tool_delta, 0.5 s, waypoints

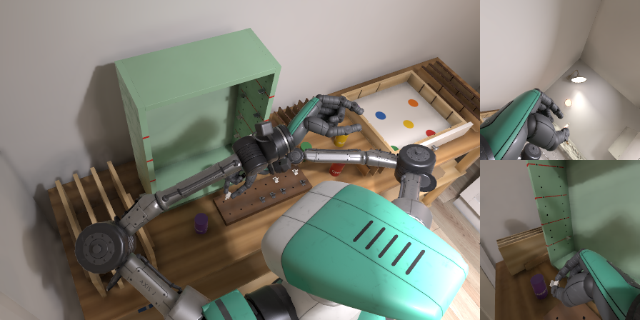R 71 1002 587, -48 64 -60, -86 -21 47, 2, tips 15 34 125, 16 58 126, 7 44 69, -10 41 61, -21 40 55. L 285 551 504, 97 -11 -20, -16 30 -94, 9, tips 15 -30 124, 15 -65 125, 7 -43 74, -10 -40 66, -22 -39 59. Base. Camera 1126, 8 81 57, 99 -10 0

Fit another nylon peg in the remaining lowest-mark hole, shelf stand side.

R501571532477529522498t502505499i501494498m500500500r499501499l501499501 L500500500500500500501t500500500i500500500m500500500r500500500l500500500 B500500500
